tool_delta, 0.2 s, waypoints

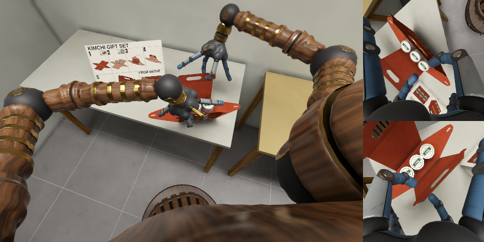R 124 634 632, -27 91 -32, -12 29 95, 45, tips 0 -34 163, 146 0 157, 2 31 163, -142 0 161. L 40 636 418, 28 91 32, 12 30 -95, 45, tips 0 31 164, 144 0 159, 0 -33 163, -145 0 159. Base. Camera 1621, 0 87 49, 100 0 0

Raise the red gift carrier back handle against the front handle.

R502471500507519503503t500499500i500500500m499503501r496500497 L502470501505520502503t500503501i503500497m500500500r498500499 B500500500
